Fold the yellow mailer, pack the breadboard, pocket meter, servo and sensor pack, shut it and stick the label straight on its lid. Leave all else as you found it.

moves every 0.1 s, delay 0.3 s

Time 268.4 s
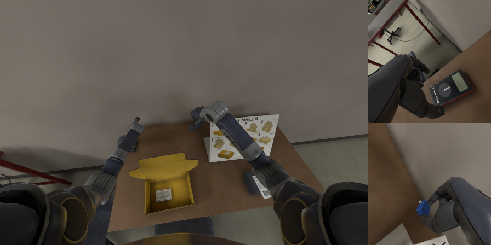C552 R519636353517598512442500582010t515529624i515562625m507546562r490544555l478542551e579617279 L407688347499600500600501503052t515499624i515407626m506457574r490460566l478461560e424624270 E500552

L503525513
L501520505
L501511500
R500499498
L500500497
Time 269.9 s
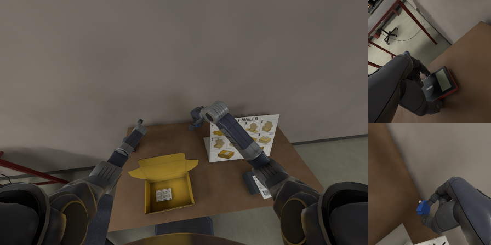C552 R519636354517598512442500582010t515529624i515562625m507546562r490544555l478542551e579617279 L408699352500600501600500502036t515487624i515417625m506457574r490460566l479461560e427620278 E500552

Lt503463489i505540488m500500497r500500497l501500497
Lt503465490i506538490m500500497r500500497
L501500498t502470492i505533492m500500497r500500497l500500498
L500497498t501476495i504527495m500500497r500499497l500500498
L499492498500501500500t500480496i502523496m500500497l500499498e494499498
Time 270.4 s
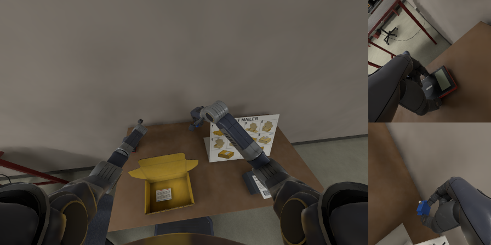C552 R519636354517598512442500582010t514529624i515562625m507546562r490544555l478542551e579617279 L408699352500600501600500502031t515484624i513420625m506457569r490460561l479461555e427620278 E500552

L496486497500507500500t500483497i502520497m500500497r500499498
L493482494500514500500t501485498i502518498m500499498l500499499
L492481491500517500500m500499498r500499499l500499499
L492481491500518500500t501478496i503522496m500499499
L492482490500518500500t501474495i502526495r500499499l500499499
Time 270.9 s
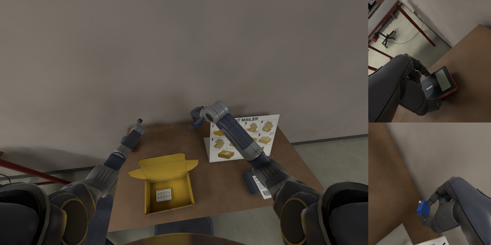C552 R519636353517598512442500582010t514529624i515562625m507546562r490544555l478542551e579617279 L407695351500600500600500495032t515485624i514420625m506456564r490459557l479460552e425621275 E500552

L493483489500518500500t502472494i502527494r499499499
L493484488501517500500r499499499
L493485487501517500500r500499499
L494485486500518500500t502474495i503525495
L494486485500518500500e506505476
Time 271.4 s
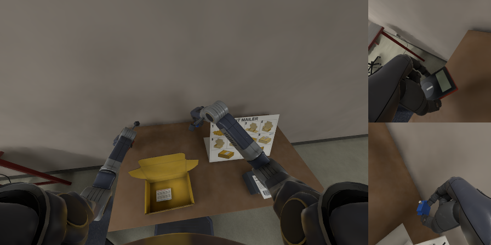C552 R519636354517598512442500582010t514529624i515562625m507546562r490544555l478542551e579617279 L403686346501600500592499462033t514485625i515421625m506455563r490458556l478458551e421627258 E500552

L493486485500517500500
L493486485500517501500t502475495i502524495
L494486485500518501500
L494485485500518500500
L493485485500518500500
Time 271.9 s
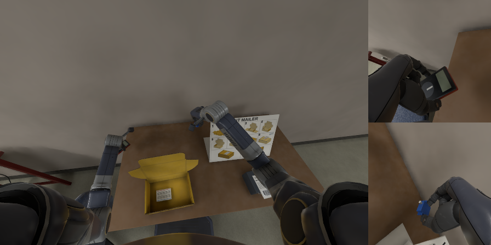C552 R519636354517598512442500582010t514529624i515562625m507546562r490544555l478542551e579617279 L399678339501600500575500434033t514485625i515421625m506455563r490457556l478458551e426631244 E500552

L493486485500517500500
L493486485500517500500t502476496i503523496
L493486485500518500500e503500496
L493485485500518500500e502500499
L494486486500517501500
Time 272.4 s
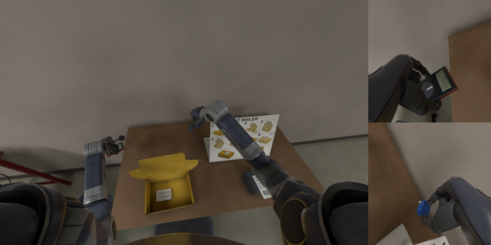C552 R519636354517598512442500582010t514529624i515562625m507546562r490544555l478542551e579617279 L395670332501600501550500413033t514485625i514421625m506455563r490457555l478458551e432632236 E500552

L497491491500511501500
Lt502475495
hold
hold
B497499502
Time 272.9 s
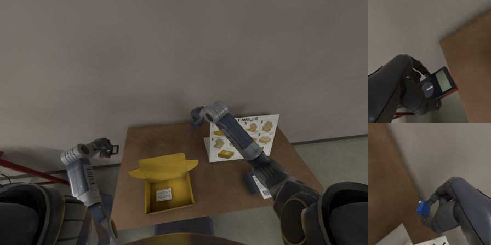C552 R519636354517598512442500582010t514529624i515562625m507546562r490544555l478542551e579617279 L392665326500600501525501403033t515485625i515420625m506455563r490457555l478458551e433632235 E500552

B489494506
B477487512
L502496495 B466481517
B457476522
B450472525
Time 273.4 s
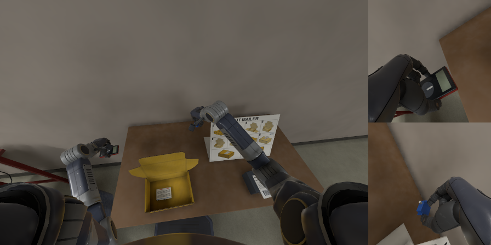C553 R520636353517598511442501582010t514529624i515562625m507546562r490544555l478542551e579617278 L392665325500600500525500403033t515485625i515420625m506455563r490457555l478458551e434632234 E500552

B446470528
B446469528
B449471527
B454474524
B462478520
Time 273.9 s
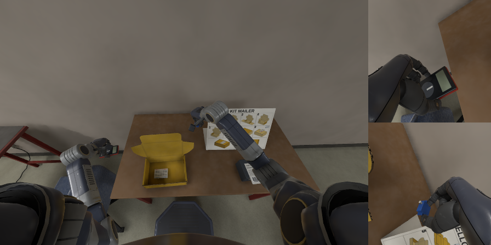C552 R519636354517598512442500582010t514529624i515562625m507546562r490544555l478542551e578618282 L392664326500600501526501403033t515485625i515420625m506455563r490457555l478458551e432633239 E500552

B471484515
B483490509
hold
hold
hold
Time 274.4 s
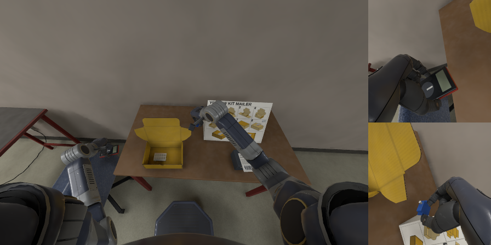C552 R519635355517598512442500582010t514529624i515562625m507546562r490544555l478542551e577617282 L391664327500600501525501403033t515485625i515420625m506455563r490457555l478458551e431632238 E500552

hold
hold
hold
hold
hold
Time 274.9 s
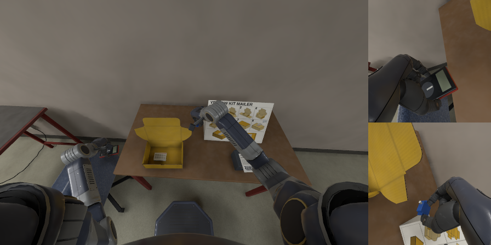C552 R520636354517598512442501582010t514529624i515562625m507546562r490544555l478542551e579617278 L392665326500600500525500403033t515485625i515420625m506455563r490457555l478458551e433632234 E500552

hold
hold
L522503503500503500500e520504505
L545507506500505500500e538505507
L555510507500506500500
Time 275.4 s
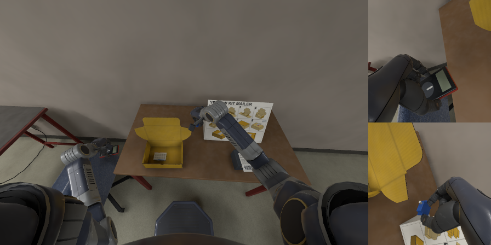C552 R519636354517598512442500582010t514529624i515562625m507546562r490544555l478542551e579617279 L392665326500600500525500403033t515485625i515420625m506455563r490457555l478458551e433632235 E500552

L554509507500506501500
L554507506500506500500
L553505504500506500500
L553503503500507500500
L554502502500507500500
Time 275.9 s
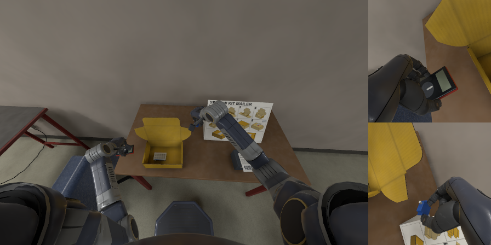C552 R519636354517598512442500582010t514529624i515562625m507546562r490544555l478542551e578617279 L415669330500600500516500401033t515485625i515420625m506455563r490457555l478458551e449634236 E500552

L554502501500506500500e523495493
L553504501500506500500e521495493
L547514501500505499500e516495494
L538526500500505500500e511496494
L521539500500503500500e505498497
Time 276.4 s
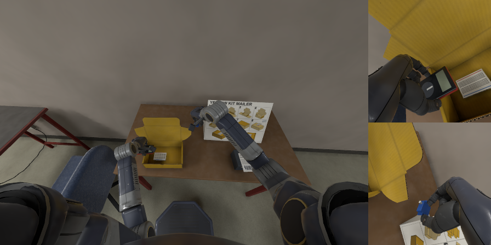C552 R519636354517598512442500582010t514529624i515562625m507546562r490544555l478542551e579617279 L445671332500600500504500400033t515485625i515420625m506455563r490457555l478458551e465631233 E500552

L507546499
L500537499
L498523499
L499515499
L500512498
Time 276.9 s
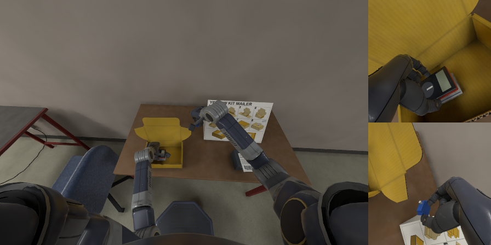C552 R519636354517598512442500582010t514529624i515562625m507546562r490544555l478542551e578617279 L458689332500600499499499400033t515485625i515420625m506455563r490457555l478458551e469630230 E500552

L500507498
hold
Lt503475495i502524496
hold
Lt502481497i502519497
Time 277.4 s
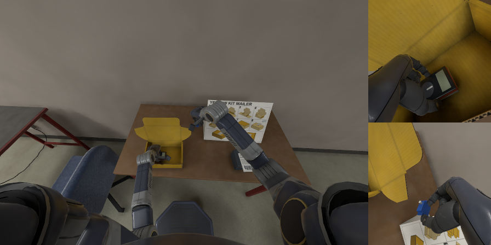C552 R519636354517598512442500582010t514529624i515562625m507546562r490544555l478542551e578617279 L458696332500600500499500400032t515485625i515420625m506455563r490457555l478458551e467631231 E500552

Lt501493499i501506499
Lt500501500i500499500
Lt500502500i500498500
Lt500503500i500497500
Lt500504500i500497500
Li500497500
Li500499500m500501505r500500503l500501504
Lt500505500i500497500m500502507r500501504l500501503
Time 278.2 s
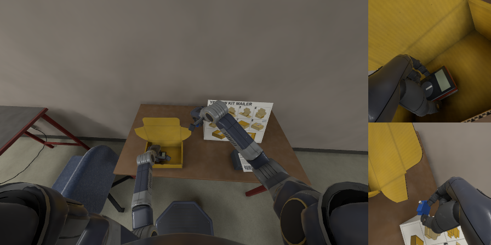C552 R519636354517598512442500582010t514529624i515562625m507546562r490544555l478542551e578617279 L458696332500600500499500400037t515488624i514417625m506455563r490457555l478458551e467631231 E500552

Lt500505500i500496500m500501507r500502507l501502505
Lm500500506r500501504l500500503
Lr500500504l500500503
L500496499m500500503r500500502l500500502
L500477499501501500500r500500502
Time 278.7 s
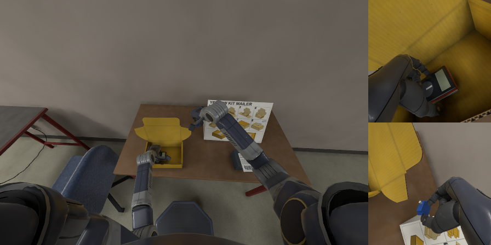C552 R519636354517598512442500582010t514529624i515562625m507546562r490544555l478542551e578617279 L458696332500600500499500400045t515495625i514412625m506457570r490459561l478460555e467631231 E500552

R501501496 L499458499501502500500i501501500r500501502l501501502e507497497
R504511480501499499500 L495450497502504499500t501494500i501507500m500500499e505498497
R506522463502498498500 L489451495503505499500t500498500i500501500m500499500
R503529457502497497500 L477460490503505499500i500499500
R497531459502497497500t502521493i504479492 L463470486503506499500t500501500i500501500m500500501
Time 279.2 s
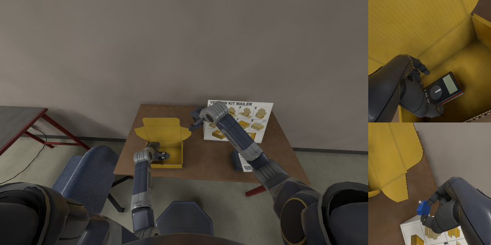C552 R520637353517598512442500582010t514529624i515562625m507546562r490544555l478542551e579618279 L458684332500600501497501400046t515496624i515412625m506457574r490460565l479461559e469630229 E500552

R486534468503497497500t503524492i505476490e477519451 L455477486503506499500t500495500i500507500m500500499
R475537478503498497500t502523492i504477490 L453480486503505499500t500498500i500501500m500501500
R467537487502498497500t503519494i497481492 L453482486503505500500m500500501
R462534491502497497500t508515496i493484494 L454481485503505500500t500499500i500499500m500500501
R458528494502497497500t510518494i500482493e501496527 L455478485503505499500t500496500i500507500m500500499
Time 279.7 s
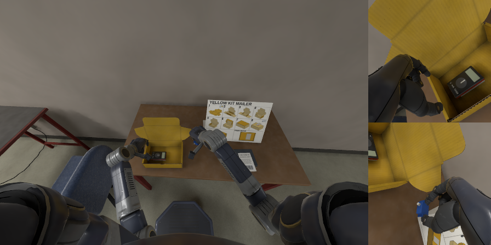C552 R517653334521596518438499578007t512530624i526560625m507546563r490544555l478542551e572631252 L441666327502600508486508401039t515491625i515418625m506456574r490460566l479461559e467630230 E500552

R455521497502497497500t507523492i503479491e501492543 L457475486503505499500t500499500i500502500m500500499
R451512500502497498500t504527490i505475490e491489550 L460470488503506499500t501492500i501508500m500500499
R449507500502498498500t502530488i505472487e480487550 L464465489503506499500t500497500i500501500m500500501
R448504501503498498500t502533486i506469485e472485546 L469460491503505499500t500495499i500507499m500499500
R448504501503497499500t503536484i507466482e465484540 L475456493503505499500t500501500i500498500m500500501
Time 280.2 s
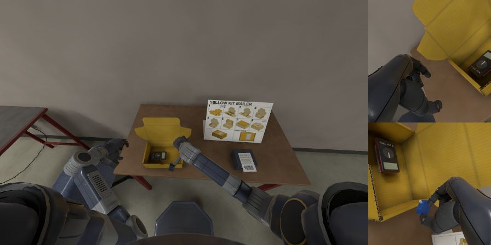C552 R495669331526594522434500575009t517529624i515562625m507546563r490544555l478542551e567631257 L417654320504599514477514404035t515488625i515420625m506457574r490460566l479461559e456633236 E500552

R450508500502497499500 L479455494503505500500i500497500
R456516500502497498500 L482458494502504500500e456490505
R471530500t503535484 L490474496501502499500e471492502
R488541500t503534485i507467483 L498491498
R499537499t503533486i506468484
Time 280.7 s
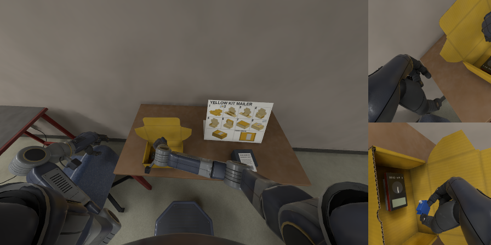C552 R468673332529592527431500572009t516530624i516562625m507546563r490544555l478542551e551622280 L402631316506598519467520408031t515485625i515421625m506457575r490460566l479461559e433633241 E500552

R502525499
R503517499t502532487i506469485
R502513499t501525491i504475490
R501507499t500517495i502483494m500500499
Rt501514496i500485495
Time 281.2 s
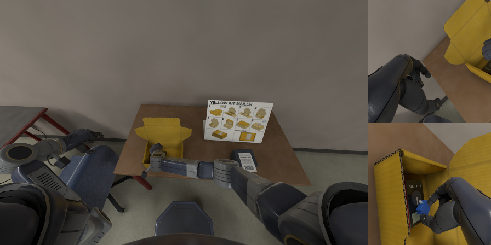C552 R462690332529591528430500572009t516530624i516562625m507546563r490544555l478542551e540620282 L400627316507598519467520408032t515485625i515420625m506457575r490460566l479461559e425631241 E500552

Rt504518495i500483494
R502501499t505522493i503480493m500500501
Rt505527490i504476490
Rt505532487i505472487
Rt505535485i505468484
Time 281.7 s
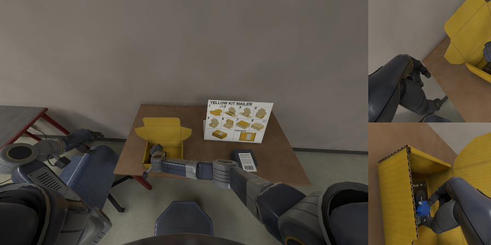C552 R462693333529591529430500571010t514528624i516562625m507546562r490544555l478542551e539620281 L400627316507598519467521408032t515485625i515420625m506457575r490460566l479461559e426631241 E500552

Rt506536484i504466482 L501499500
hold
Rt506535484i506467483
Rt506534485i506469484
Rt506532487i506470486
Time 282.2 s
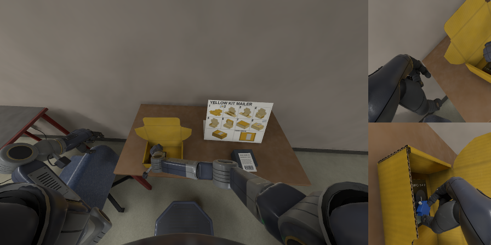C552 R462693332529591529430500571009t514529624i515561625m507546563r490544555l478542551e539620281 L400627316507598519467521408032t515485625i515420625m506457575r490460566l479461559e426631241 E500552

Rt502517495i502484494
Rt499500500i500499500
R501500499t500499500i500501500
Rt500498500i500502500
Rt500497500i500504500
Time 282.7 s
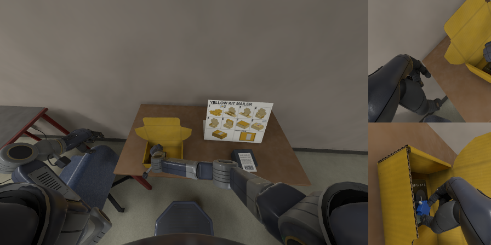C552 R462693332529591529430500571010t515529624i515562625m507546563r490544555l478542551e539620281 L400627316507598519467520408032t515485625i515420625m506457575r490460566l479461559e425631241 E500552

Rt501497500i500505500m500500502r500499502l500499501
Ri500506500m500498506r500498506l501497503
Rt501499500i500506501m500499504r500498504l501498505
Rt501493500i500512500m500499507r500498506
R501499499t501492500i500512500m500500506r500499505l500500502
Rt501493500i500511500r500499505l500500503
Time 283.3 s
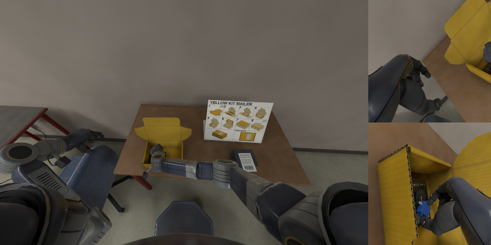C552 R462693332529591528430500571016t514524624i515567625m507545565r490542558l478540552e539620281 L400627316507598519467520408032t515485625i515420625m506457575r490460566l479461559e425631241 E500552

Rt501496500i500503500m499500502r500500502
R501487498t500497500i499498500r500500501
R501465496i500497500m500500501l500500502
R508452495t500501500i500497500e518500504
R518452495500501501500
